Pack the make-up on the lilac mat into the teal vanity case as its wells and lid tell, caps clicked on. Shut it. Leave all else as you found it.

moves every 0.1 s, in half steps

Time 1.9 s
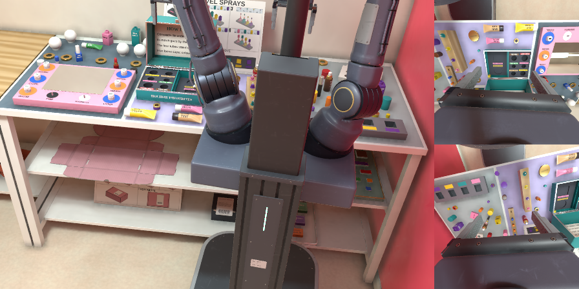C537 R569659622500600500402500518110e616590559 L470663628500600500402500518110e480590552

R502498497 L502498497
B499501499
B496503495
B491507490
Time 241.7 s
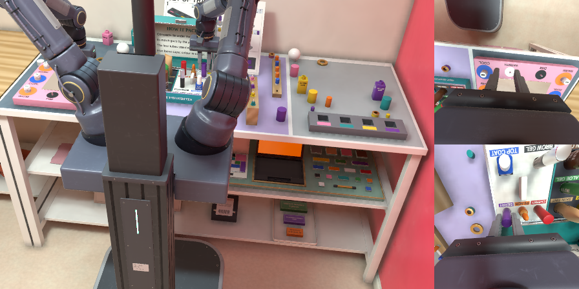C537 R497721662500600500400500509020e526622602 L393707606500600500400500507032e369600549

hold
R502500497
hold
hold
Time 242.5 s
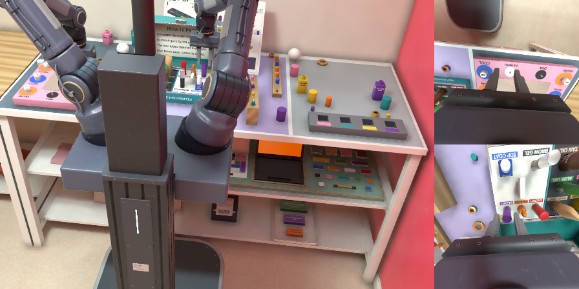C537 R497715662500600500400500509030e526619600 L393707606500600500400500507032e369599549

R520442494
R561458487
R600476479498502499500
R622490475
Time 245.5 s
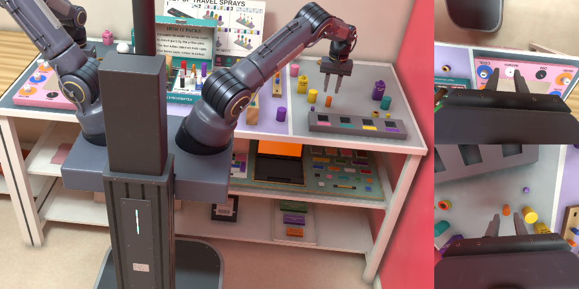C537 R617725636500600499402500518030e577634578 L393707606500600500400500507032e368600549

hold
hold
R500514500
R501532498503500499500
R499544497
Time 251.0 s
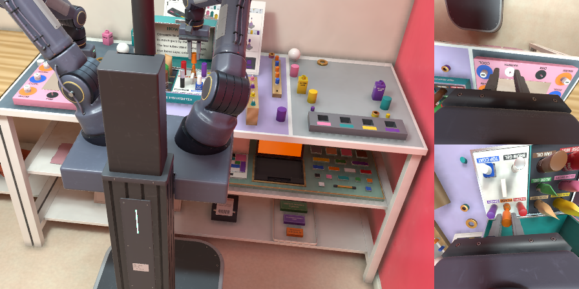C537 R487711663500600501400500509020e521619600 L393707606500600500400500507032e368599549

R501502498499498502500
R501506498
R501510498
R501510498
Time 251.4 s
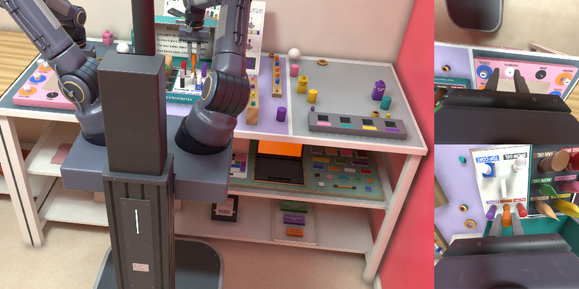C537 R487712663500600500400500508020e521619601 L393707606500600500400500507032e368599549

R501510498
R501510498
R501510498
R501510498
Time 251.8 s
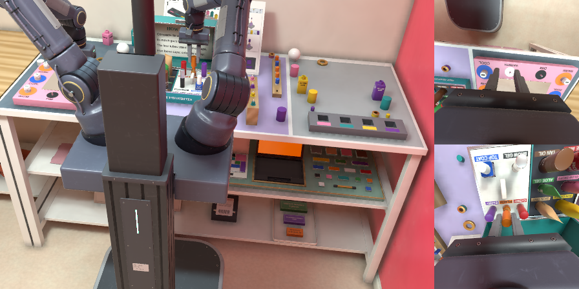C537 R487715663500600500400500508020e521620601 L393707606500600500400500507032e368599549

R502510497
R502510497
R501508498
R501508498
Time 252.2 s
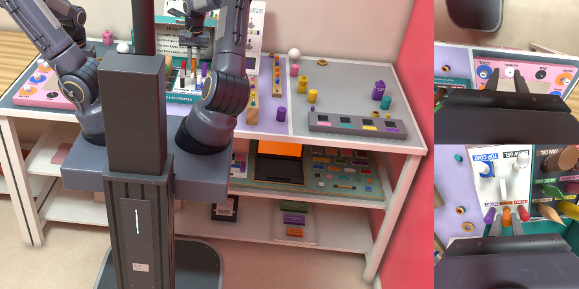C537 R487717663500600500400500508020e521621602 L393707606500600500400500507032e368599549

R501510498
R501510498
R501510498
R501510498
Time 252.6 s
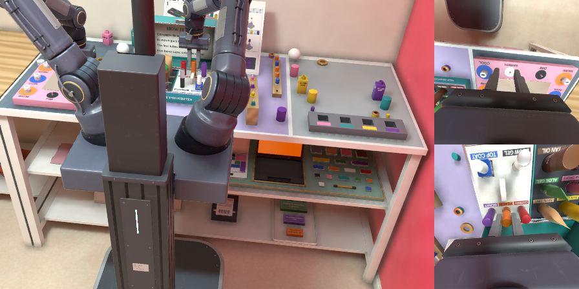C537 R487719663500600500400500508020e521622603 L393707606500600500400500507032e368599549

R502510497
R502508497
R501508498
R501512498
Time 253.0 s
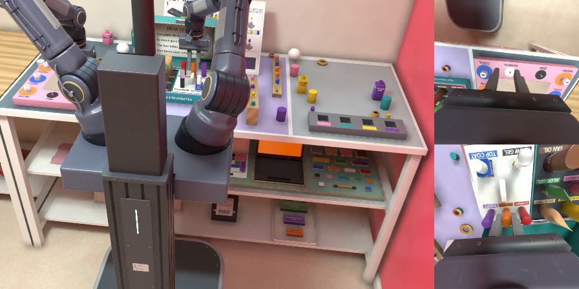C537 R487721663500600500400500509020e520623603 L393707605500600500400500507032e368599549

R501516498
R501520498
R502524497
R501500498
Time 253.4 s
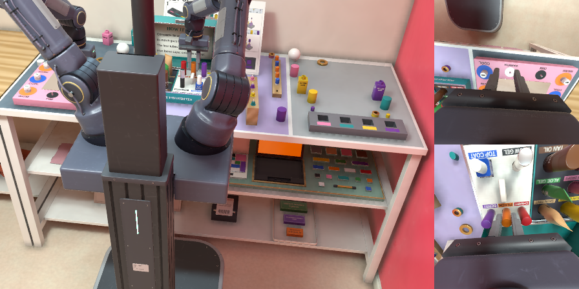C537 R487721663500600500400500509020e520623604 L393707605500600500400500507032e368600550

hold
hold
hold
hold
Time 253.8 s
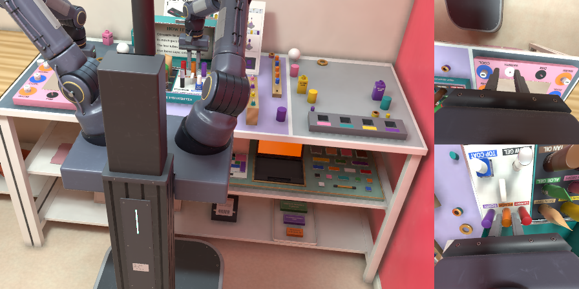C537 R487721663500600500400500508020e520623603 L393707606500600500400500507032e368600549

hold
R502498497500500500510
R502498497500500500507
hold
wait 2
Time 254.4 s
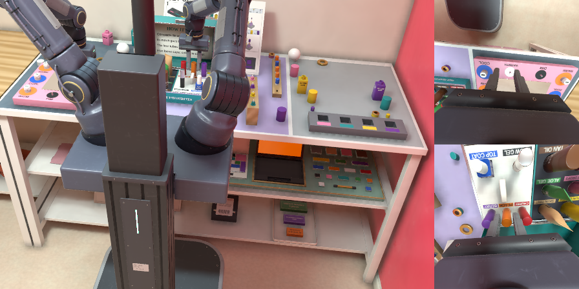C537 R487721663500600500400500508027e520623603 L393707606500600500400500507032e368599549

R501488498
R501470498
R499442502
R494420506503500499500
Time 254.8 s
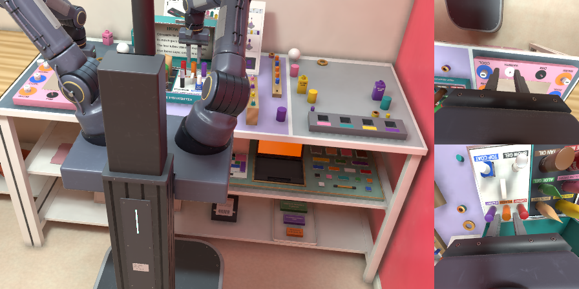C537 R487712664500600500400500509027e520621602 L393707606500600500400500507032e368599549

R486396517506500499500
R479378525506500499500
R477368531507500500500
R474364533510500499500
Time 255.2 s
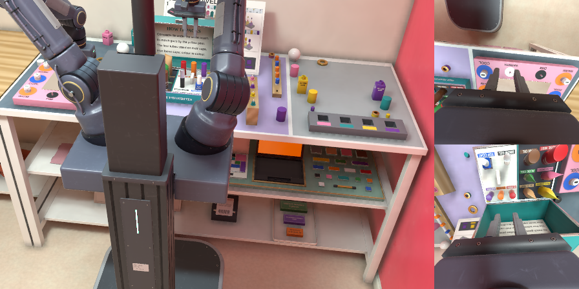C537 R482686669500600506400500508027e517615597 L393707606500600500400500507032e368599549

R468388541513500499500
R455418557516500498500
R457460558516502498500
R472502539510502499500
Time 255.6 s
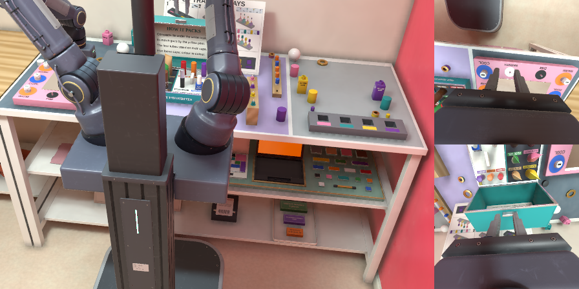C537 R474672680502599515400500509027e507618600 L393707606500600500400500507032e368599549

R490516519506500499500
R498510506
hold
hold
R501500498500500500530
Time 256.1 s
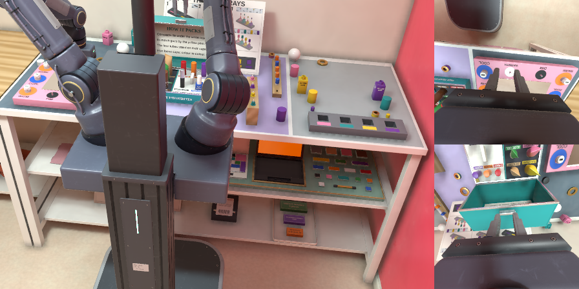C537 R473674682502599517400501509027e505621601 L393707606500600500400500507032e368599549

hold
hold
hold
hold
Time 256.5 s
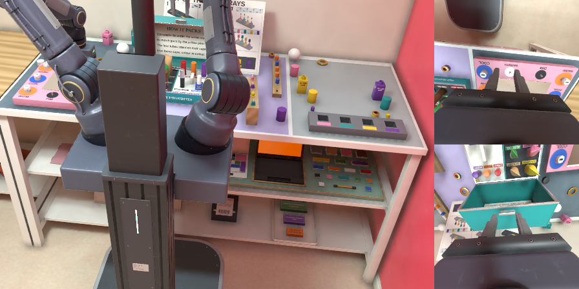C537 R473674682502599517400501509048e504621601 L393707606500600500400500507032e368599549

hold
R504502498
R502512501502500501500
R501524503
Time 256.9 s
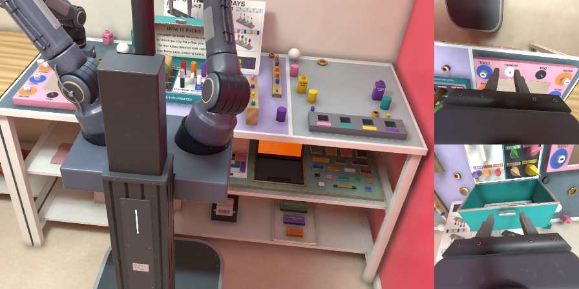C537 R473675683502599517400500509057e505621601 L393707606500600500400500507032e368599549

R499530504
R501530506
R502526504
R503518502
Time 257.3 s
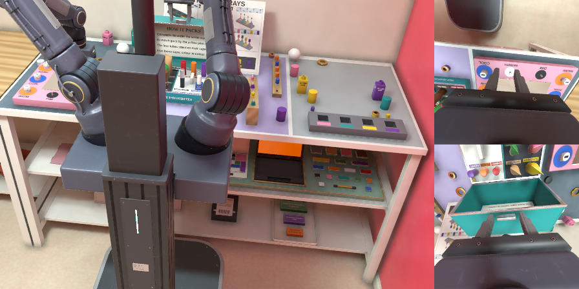C537 R472682684502599517400500509057e505623603 L393707606500600500400500507032e368599549

R503510499
hold
hold
R502498497502500501492
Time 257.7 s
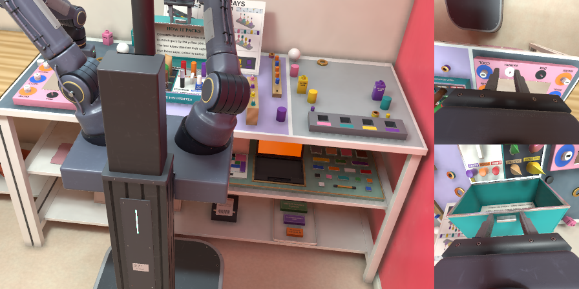C537 R472683684502599517400500509057e505623603 L393707606500600500400500507032e368599549

hold
hold
hold
R501498498500500500492
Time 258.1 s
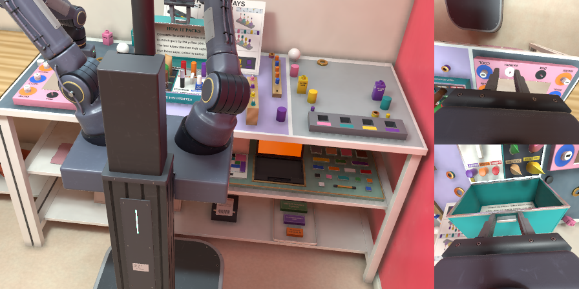C537 R473683684501598518400500509049e505623603 L393707606500600500400500507032e368599549

hold
R499498497500500500492
hold
hold
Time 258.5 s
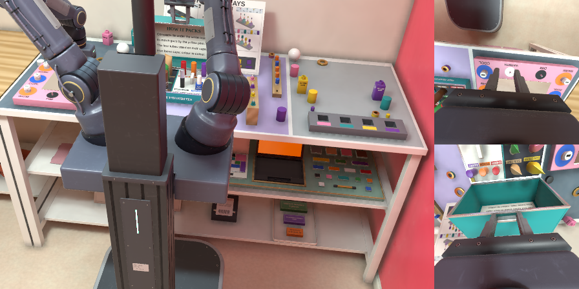C537 R473683684502598518400500509044e505623603 L393707606500600500400500507032e368599549

R499496490502498501500
R500492478503498502500
R498490463506498502500
R497488450507498500500
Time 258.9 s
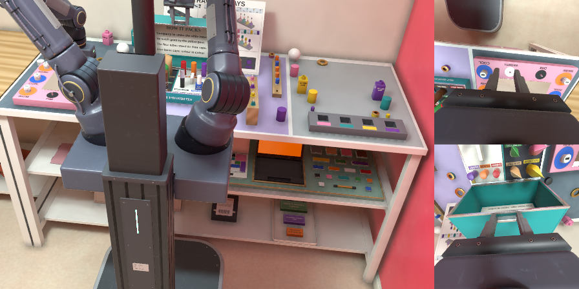C537 R472683680502598522400500508044e508618599 L393707606500600500400500507032e369599549

R495492439507500500500e527448458
R494496429509500501500e530446450
R494502422512500500500e525446444
R494508417513500502500
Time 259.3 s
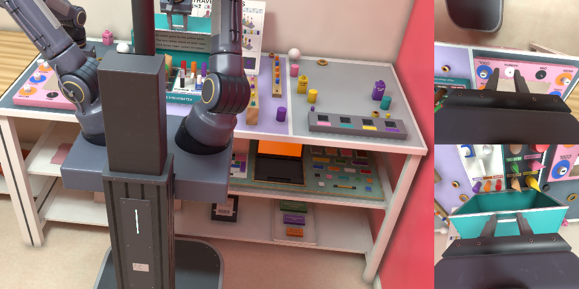C537 R471683666502595530400500509044e513606589 L393707606500600500400500507032e368599549

R493518412514498500500
R494528410514500500500
R493538409514500500500
R493548412514500500500
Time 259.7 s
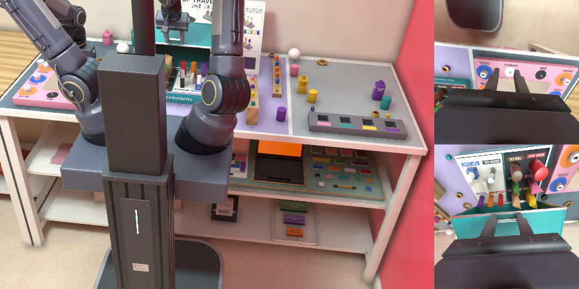C537 R470689649504591541400500509044e514597576 L393707606500600500400500507032e368599549

R494556422516500501500
R493564426514500500500
R494570436514500500500
R496572447514500500500
